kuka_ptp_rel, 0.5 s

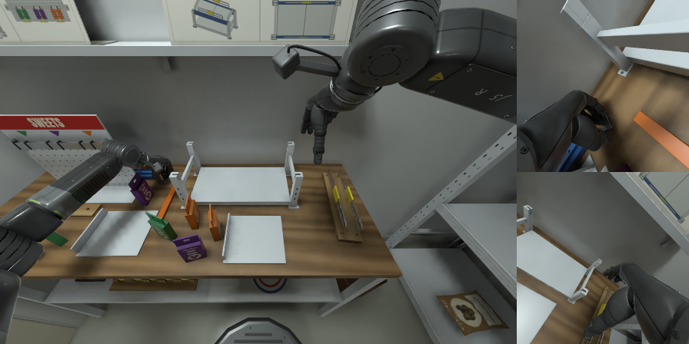R joints 122 40 -82 113 -97 94 -107, 455 -118 310, 0 0 -100, 100 0 0, 96, tips 15 -12 123, 21 106 124, 4 106 125, -13 107 122, -28 104 102. L joints 68 51 -59 71 64 -58 -4, 630 390 17, -1 17 -98, -95 31 6, 23, tips 15 -28 124, 21 -66 125, 4 -65 125, -13 -60 122, -28 -63 110. Torso joints 231. Base. Head 0 37. Camera 129 1 523, 73 0 -68, 0 -100 0

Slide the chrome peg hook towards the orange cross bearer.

R: PTP_REL {A1 0.07, A2 0.00, A3 0.05, A4 -0.01, A5 0.06, A6 0.05, A7 -0.01}
L: PTP_REL {A1 -0.83, A2 4.04, A3 -1.79, A4 7.86, A5 2.98, A6 0.42, A7 -1.41}
L: GRIP(8.0)
